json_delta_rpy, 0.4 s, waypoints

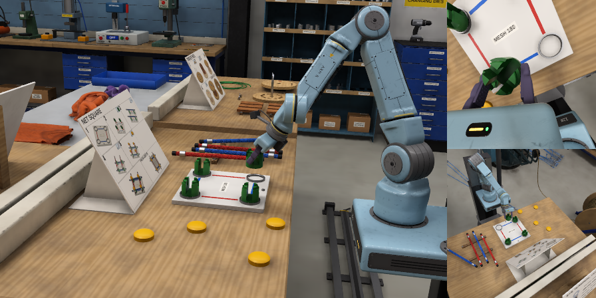R 490 -27 125, 52 -17 -84, -33 -95 0, 51. Camera 388 1427 616, 14 -94 -31, -99 -16 4

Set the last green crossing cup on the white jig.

{"arm": {"position": {"x": -18.4, "y": -75.3, "z": -32.5}, "rotation": {"roll": -0.1, "pitch": -0.3, "yaw": -18.8}, "grip": 0.58}}
